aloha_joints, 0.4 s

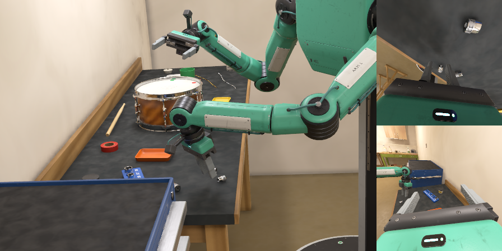R joints -11 37 36 128 -91 54 -44, 501 -406 332, 85 52 -11, 53 -81 25, 110. L joints 59 6 -63 62 -114 105 52, 618 8 52, -31 -1 -95, 4 -100 0, 33. Torso joints 680. Camera 1454 1496 776, -44 -84 -32, -87 49 -8
[1.027, 0.102, -1.099, 1.084, -1.994, 1.832, 0.904, 0.30, -0.188, 0.650, 0.623, 2.239, -1.584, 0.941, -0.770, 1.00, 0.680]

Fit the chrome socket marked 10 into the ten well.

[1.010, 0.125, -1.145, 1.162, -1.947, 1.807, 1.004, 0.30, -0.189, 0.649, 0.622, 2.239, -1.585, 0.941, -0.771, 1.00, 0.680]
